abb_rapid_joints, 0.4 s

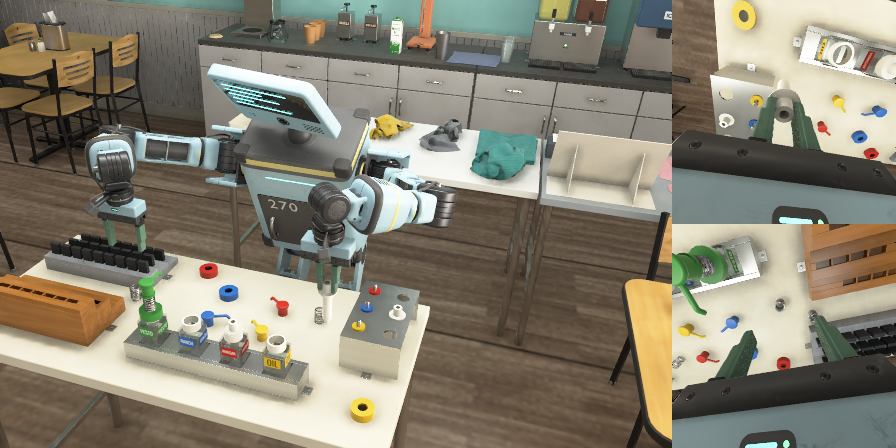R joints 137 48 -97 89 105 -100 41, 531 -302 252, 0 0 -100, 1 -100 0, 75. L joints 131 36 -87 80 -78 105 -136, 559 238 270, -1 0 -100, -2 -100 0, 21. Torso joints 426. Base. Camera 1616 575 1049, -83 -25 -49, -30 95 3
T_ROB_R: MoveAbsJ [137.2,48.2,-97.3,89.3,104.8,-99.7,40.9], vmax, fine, tool0;
T_ROB_R: g_MoveTo 74.5;
T_ROB_L: MoveAbsJ [131.4,36.5,-87.1,79.5,-78.3,105.4,-136.0], vmax, fine, tool0;
T_ROB_L: g_MoveTo 20.9;
Set_torso [426.0];
Set_base [0.0,0.0,0.0];

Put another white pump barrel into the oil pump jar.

T_ROB_R: MoveAbsJ [137.3,48.1,-97.2,89.3,104.8,-99.7,40.9], vmax, fine, tool0;
T_ROB_L: MoveAbsJ [131.8,19.9,-88.1,59.9,-79.6,104.9,-139.1], vmax, fine, tool0;
T_ROB_L: g_MoveTo 14.7;
Set_base [-0.2,0.1,0.0];
